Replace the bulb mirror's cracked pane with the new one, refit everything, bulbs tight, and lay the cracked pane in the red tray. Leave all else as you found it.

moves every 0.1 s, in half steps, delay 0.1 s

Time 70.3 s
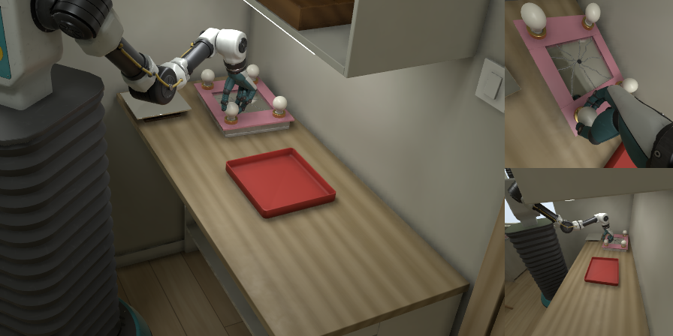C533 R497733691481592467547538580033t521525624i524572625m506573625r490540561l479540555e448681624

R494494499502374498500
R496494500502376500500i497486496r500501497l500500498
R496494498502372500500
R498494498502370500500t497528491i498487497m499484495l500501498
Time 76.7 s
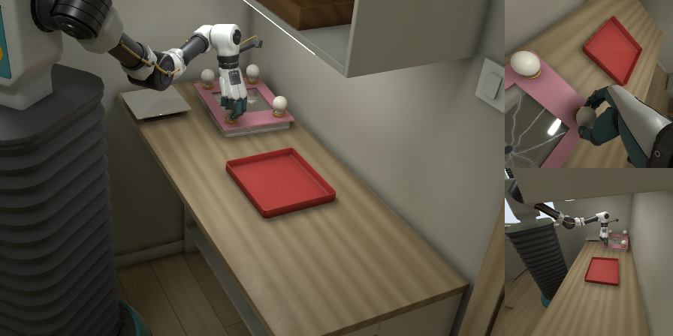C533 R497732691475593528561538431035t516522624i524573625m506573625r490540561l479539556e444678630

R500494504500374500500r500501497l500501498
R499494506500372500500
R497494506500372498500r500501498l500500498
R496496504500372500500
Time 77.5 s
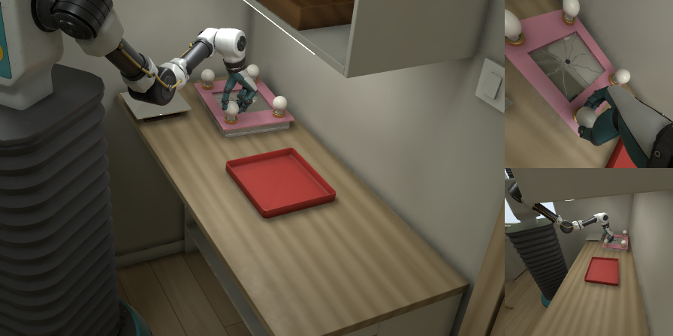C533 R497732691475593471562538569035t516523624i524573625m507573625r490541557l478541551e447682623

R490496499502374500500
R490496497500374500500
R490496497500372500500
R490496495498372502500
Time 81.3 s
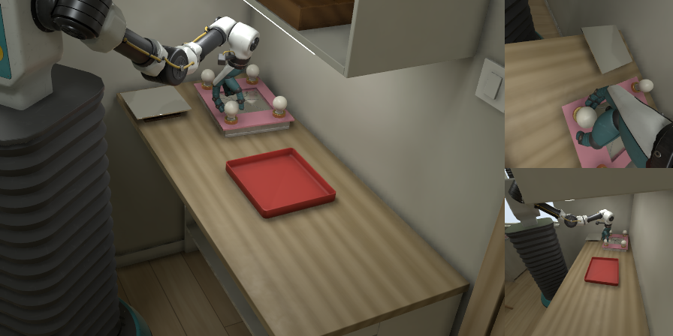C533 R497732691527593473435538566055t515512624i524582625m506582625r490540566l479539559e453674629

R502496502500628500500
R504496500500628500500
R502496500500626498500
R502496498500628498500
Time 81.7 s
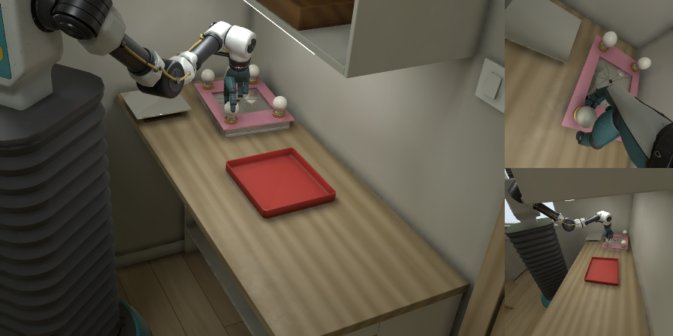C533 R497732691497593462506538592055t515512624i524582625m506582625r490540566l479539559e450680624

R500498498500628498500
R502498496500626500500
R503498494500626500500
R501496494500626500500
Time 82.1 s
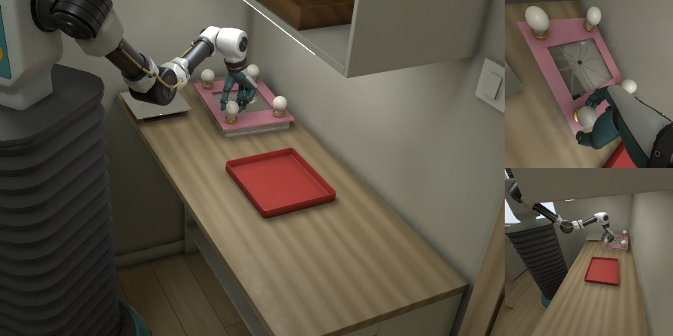C533 R497732691470593477573538557055t515512624i524582625m506582625r490540566l479539559e446683623

R499496494500628498500
R499496494500628498500
R497496494500626500500
R497496494500628500500
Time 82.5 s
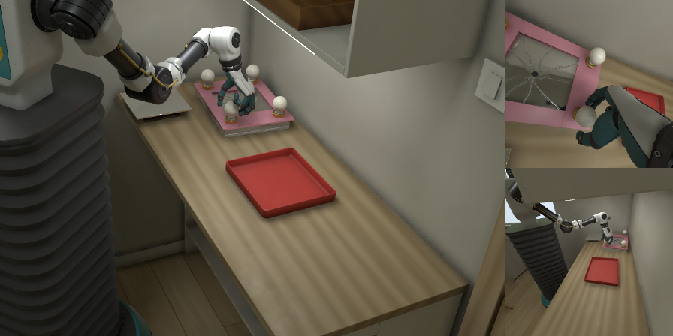C533 R497732691463593507591538483055t515512624i524582625m506582625r490540566l479539559e443682626

R496496496500628500500
R494496495498628500500
R492496495500628500500
R492496497500628500500
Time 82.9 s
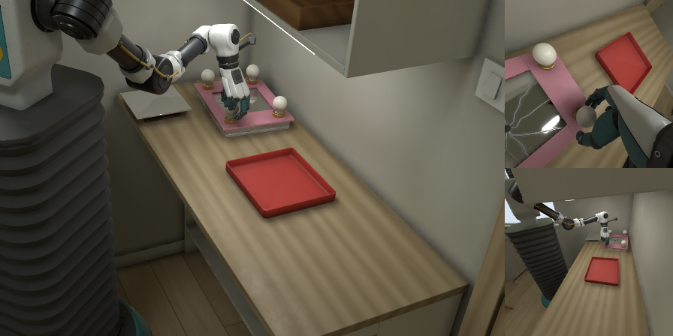C533 R497732691481593532547538420055t515512624i524582625m506582625r490540566l479539559e444677631

R492496497500628500500
R492494497498612500500t500509500i500492500m500492500
R494496497498570500500t500513500i500488500m500488500
Ri500488500m500488500
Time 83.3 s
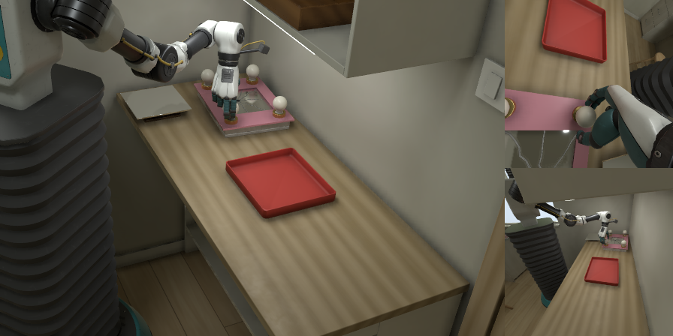C533 R497732691507593537483537409042t515518624i524576625m506575625r490540566l479539559e447671636

Rt500501500i500499500m500500499
R500494500502484500500t501508498i499497499m500498498r500500498l500501498
R502496500502442500500t502518496i499493498m500493497r500500497l501500497
R504496500500400500500t502522494i499489497m499490497
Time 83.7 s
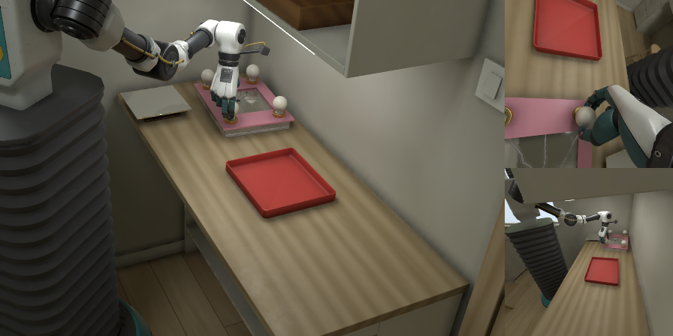C533 R497732691502593538494538408037t515522624i523574625m506574625r490540564l479539558e447672635

R504494500500376498500t501520495i499488497r500500497l501500497
R504494502500374498500t501522494i499485497m500487497r500500497
R502494502500374500500l500500498
R502494504500374500500r500500497l500500498
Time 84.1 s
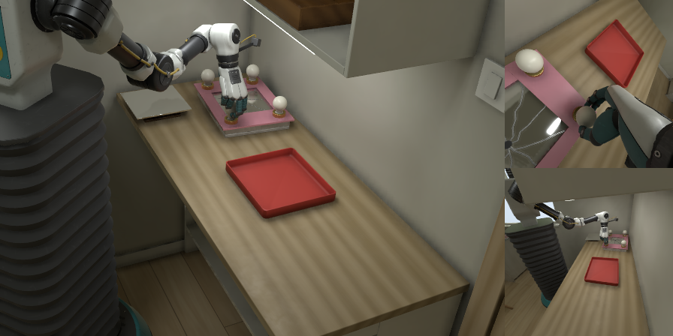C533 R497732691474593527563538432035t515523624i524574625m506573625r490540561l479539555e444678630

R499496506500370500500t502522494l500500498
R497494508502370500500
R495494508502372500500r500501498l500501498
R495496508502374500500
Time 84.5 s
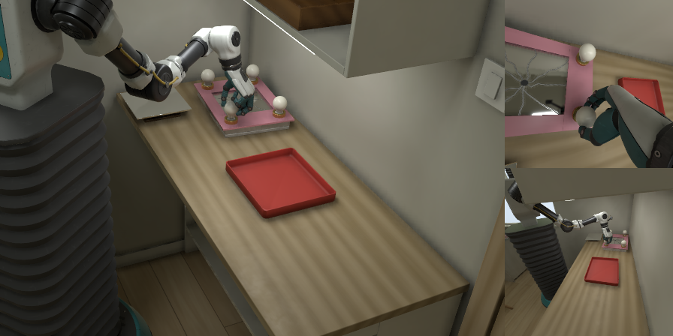C533 R497732691462593498592538503035t515523624i524574625m507573625r490540559l479539553e444682625

R493496507500372500500
R491496505500372500500r500501499l500501499
R489494505502370500500
R488494503502372502500
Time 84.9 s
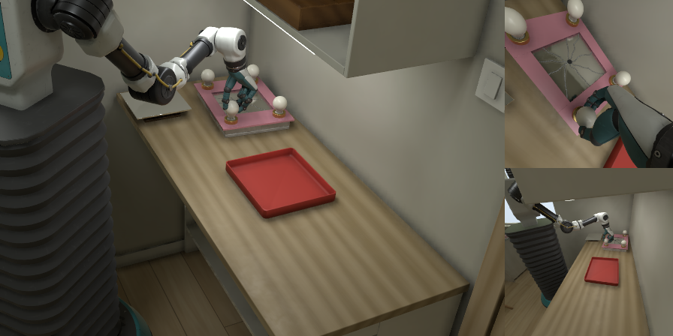C533 R497732691477593470559538572035t515523624i524573625m507573625r490541557l478541551e447682623

R488496501502374502500r499501499l500501499
R488496499500374502500
R486496497500374500500
R488496497500372502500
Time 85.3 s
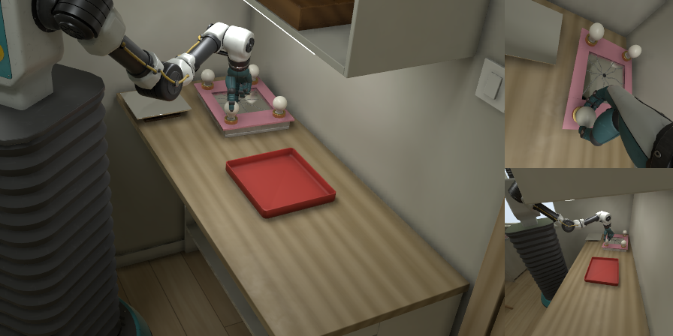C533 R497731691506593463486538592035t515523624i524573625m507573625r490542556l478542551e451679625

R488494495500370502500
R491494493500372502500
R491496491500372502500
R493494491500370502500
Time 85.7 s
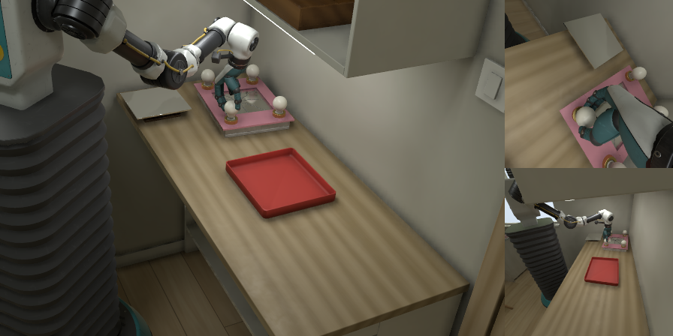C533 R497731691532593480422538549035t515523624i524573625m507572625r490542556l478542551e453673631

R495494489500368500500
R497494490500366500500t503523494r500501499
R499494490500366500500
R501494490498368500500
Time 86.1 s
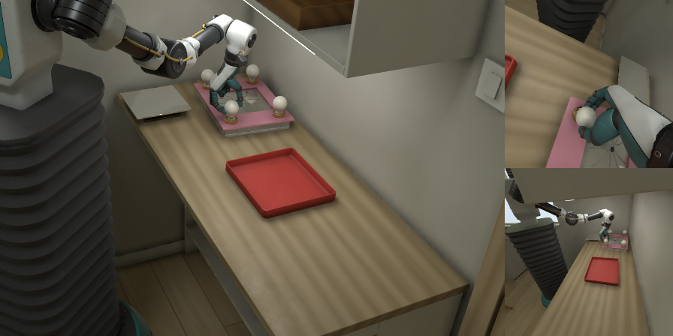C533 R497731691536593512412538471035t515523624i524573625m507572625r490543556l478542550e451668636

R501494492498384500500t502517496i499491498m499492497
R501494494498426500500t500505499i500497499m500498499
Rt500499500i500501500m500501500
R498496498500496500500t500497500i500503500m501503500
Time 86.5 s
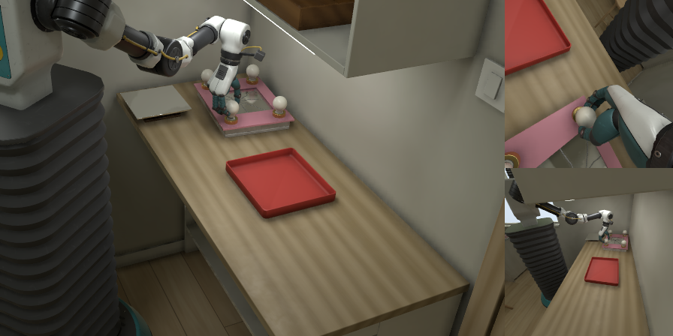C533 R497731691525593528440538430037t515521624i524574625m506573625r490543556l478542550e449669637

Rt500494500i500505500m500505500r500499501l500500501
Rt500490500i500509500m500509500r500497503l500499503
Rt500492500i500505500m500507500r500498506l501497504
Rt500496500m500503500l500499504
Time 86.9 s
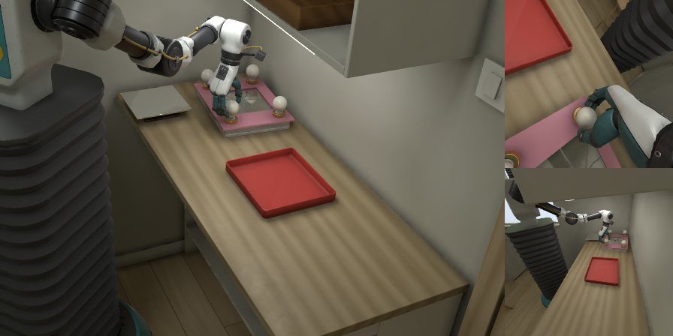C533 R497731691525593528440538430054t515513624i524582625m506582625r490540559l478540553e449669637

Rr500500503l500499503
R496496500500510500500r500500502l500500502
R496496502500552500500r500500502l501500502
R496496504500596500500r500500502
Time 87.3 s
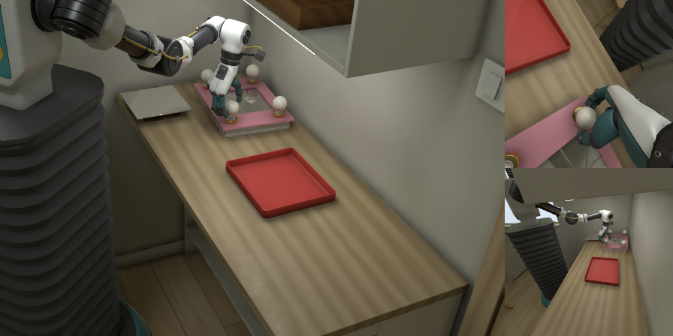C533 R497731691528593525432537437054t515512624i524582625m506582625r490540562l478540556e450668637

R495496506500624500500r500500502l501500502
R495496506500630500500r500500502l500500502
R497496506500634500500r500500502
R498496504500634500500r500500502l500500501
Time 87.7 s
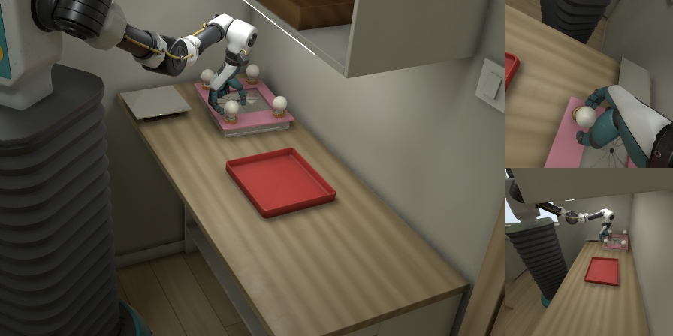C533 R497731691537593496408537509054t515512624i524582625m506582625r490540565l478540558e453669635

R500496504500630498500
R502496502500630498500
R500496502500628500500l501499501
R502496502500626500500
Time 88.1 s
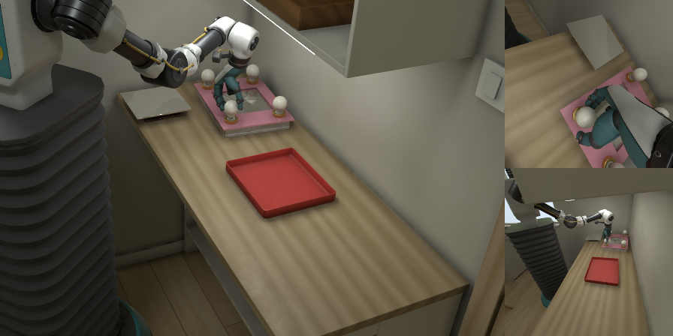C533 R497731691521593469447538576054t515512624i524582625m506581625r490540566l478539559e453675628

R502496500500626498500
R504498500500626498500
R502498498500626498500
R502496498500628500500
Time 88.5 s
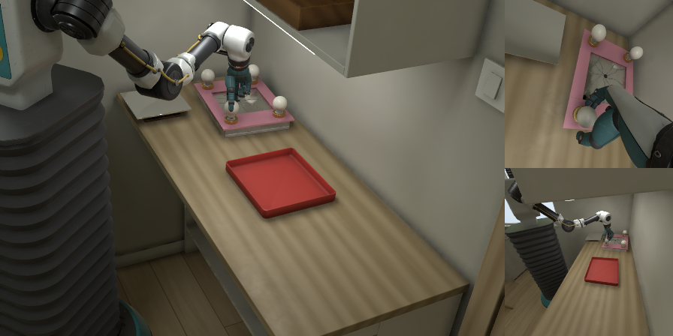C533 R497731691491593463522538590054t515512624i524582625m506581625r490540566l479539560e449680624

R500496496500628500500
R502496496500626498500
R501496494500626498500
R499496494500626500500
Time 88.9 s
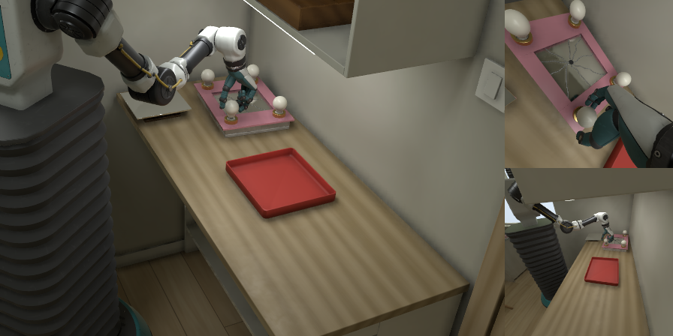C533 R497731691467593483582538543054t515512624i524582625m506581625r490540566l479539560e445683624

R499498494500626500500
R499496494500626500500
R497496494500628498500
R497496494498626500500
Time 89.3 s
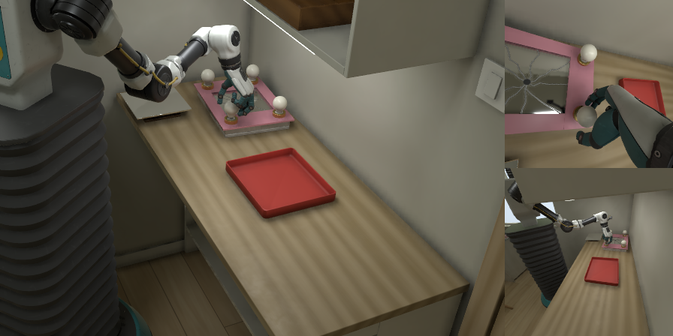C533 R497731691465593514587538467054t515512624i524582625m506581625r490540566l479539560e443681627

R494496495498626500500
R494494495500626500500
R490496497500628498500
R492496497500626500500
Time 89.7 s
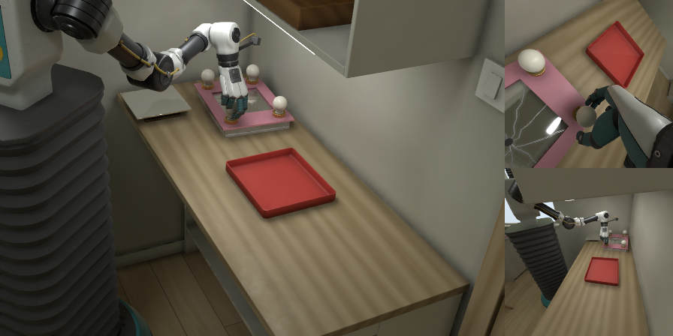C533 R497731691487593535533538413054t515512624i524582625m506581625r490540566l479539560e445675633

R492496499500620500500t500506500i500494500m500494500
R496496498500578500500t500512500i500488500m500488500
R496496498500534500500t500512500i500488500m500488500
Rt501500500i499500500m500501500
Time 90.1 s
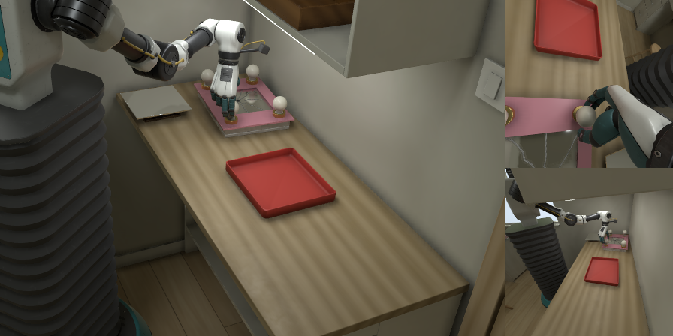C533 R497731691507593537481537409038t515521624i524574626m506573626r490540566l479539560e447671635

R498494500500490500500t501505499i499499499m500499499r500500498l500501498
R500494502500450500500t502515496i499494498m500495497r500500497l500500497
R502496500500406500500t502522495i499489498m499490497r500500497l501500497
R504496500502380500500t501519495r500500497l501500497
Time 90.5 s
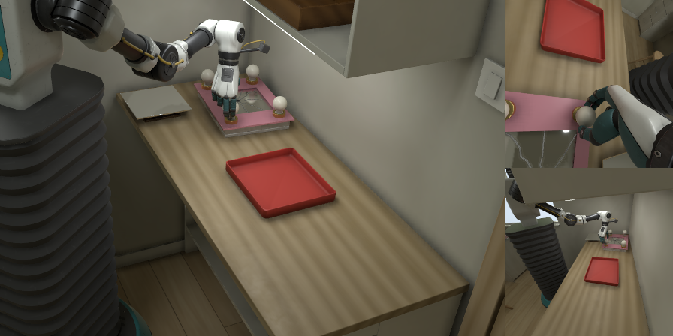C533 R497731691496593537508537408036t516524623i524575625m506574625r490540564l479539557e446673634

R504496500502374500500t501521494i499484497m500486496r500500497
R504496502500372498500r500500497l500500498
R502496504500372498500r500500497l500500498
R501494506500372498500t501522494l500500498
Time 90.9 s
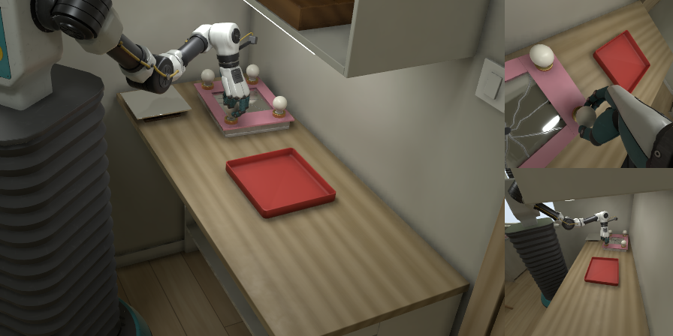C533 R497731691470593522574538445035t515523624i524574625m506573625r490540560l479539555e444679629

R499494508500374500500r500501497l500501498
R497496508500374500500
R495496508502374500500
R493494507502374500500t504523494r500501498l500501499
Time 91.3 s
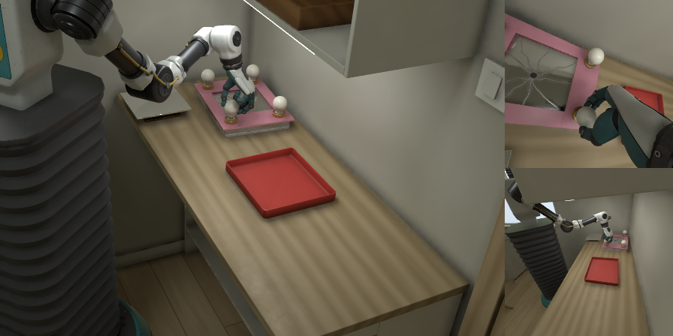C533 R497731691463593492591538519035t514523624i524573625m507573625r490541558l479540553e445682625

R491494505502372500500
R489494505500374500500
R490496503500372500500i498486497r499501499l500501499
R488496503500372500500
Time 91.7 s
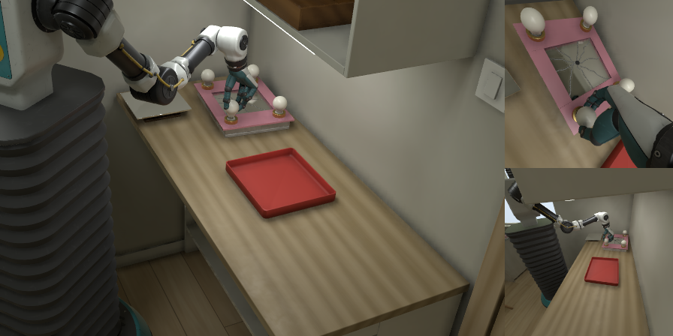C533 R497731691481592467546538580035t515523624i524573625m506573625r490542556l478541551e448681624

R488496501502372502500
R488496499502372502500
R488496497502372502500
R488496495500374500500
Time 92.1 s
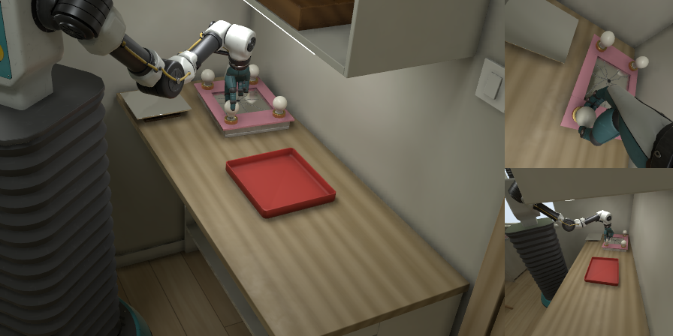C533 R497731691512593464471538588035t515523624i524573625m506572625r490542556l478542551e452677627

R489496493500372500500
R491494493500380502500
R494492495500418502500m499490497r500501500
R496488498
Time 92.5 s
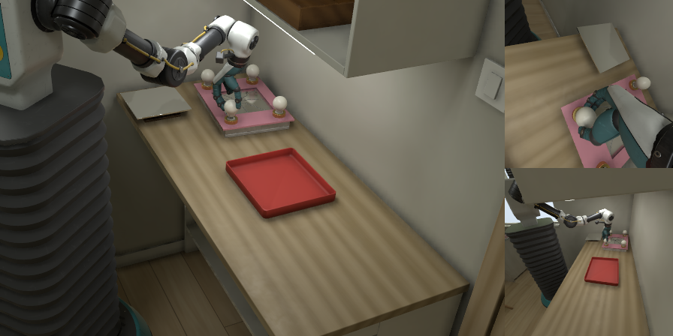C533 R497730691533593482419538544035t515522624i524573625m506572625r490542556l478542551e453672632

R496488498500492500500
hold
hold
hold
hold
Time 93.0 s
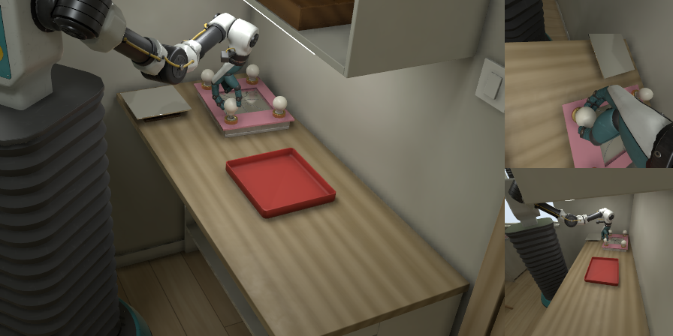C533 R497729691533593483417537541035t515522624i524573625m506572625r490543556l478542551e453672632

hold
hold
R500496498
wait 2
R498496500
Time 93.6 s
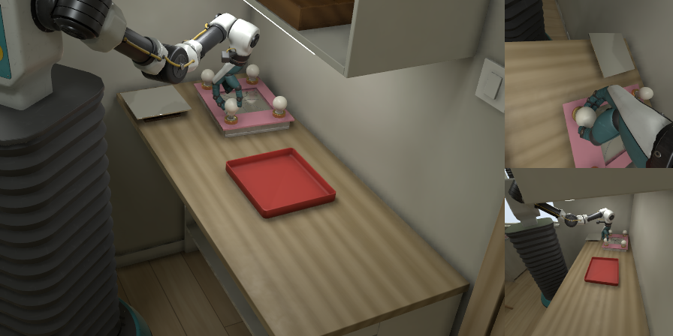C533 R497730691533593483417537541035t515522624i524573625m506572625r490543556l478542551e453671632

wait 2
R496486500
R496476498500504500500
R491468493498516504500
R483472484491534507500
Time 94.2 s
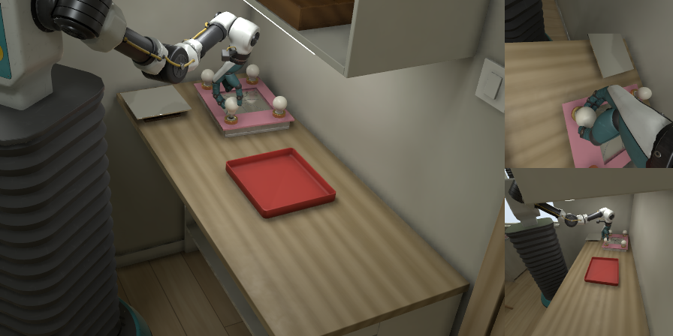C533 R497727691533593482418537543035t515522624i524573625m506572625r490543556l478542551e453672631

R474486476485556513500
R469504469482576518500
R465514463482588522500
R466516459486590525500
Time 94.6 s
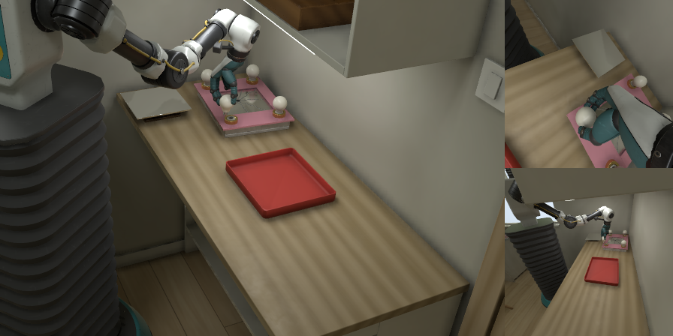C533 R492726686513592464437536569035t515522624i524573625m506572625r490543556l478542551e454676626

R464516457490590527500
R466516457493590530500
R464518455497590530500
R464518453501590530500
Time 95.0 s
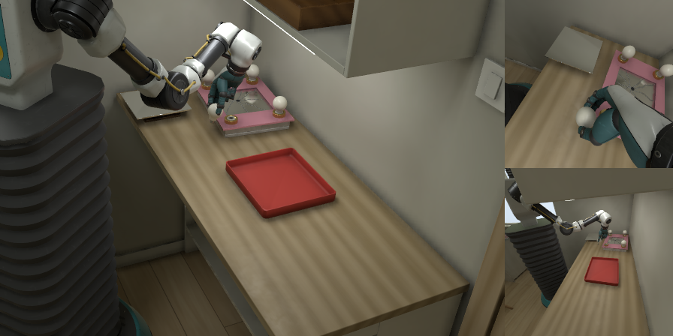C533 R484730678473589462480533592035t515522624i524573625m506572625r490543556l478542551e456686608

R462518450505588531500
R461518448507590529500
R460518450512588527500
R458518450516588526500
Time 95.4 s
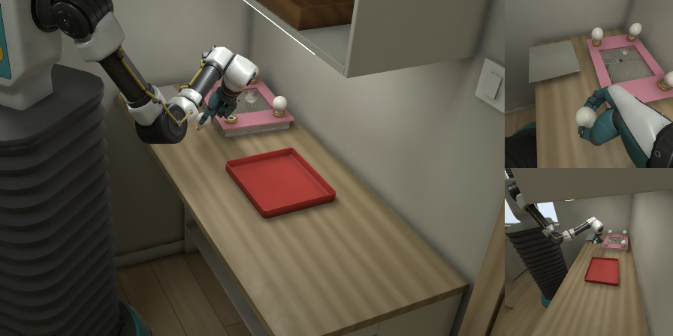C533 R476733669442581491529531591035t515522624i524573625m506572625r490543556l478542551e454694579

R458522452518582522500
R462526456518572518500t502525493m501491498
R472536471513550513500
R486544483507528507500t501519495i499490498m500493498
